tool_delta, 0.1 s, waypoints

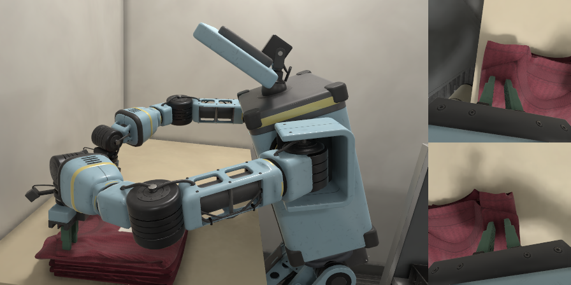R -316 523 922, -9 100 1, 7 0 100, 20. L -328 528 700, -5 100 1, 7 0 100, 20. Base. Camera 617, 3 31 95, 100 -9 0

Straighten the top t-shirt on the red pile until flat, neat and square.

R499500510500500500500 L500500507500500500500 B500500500
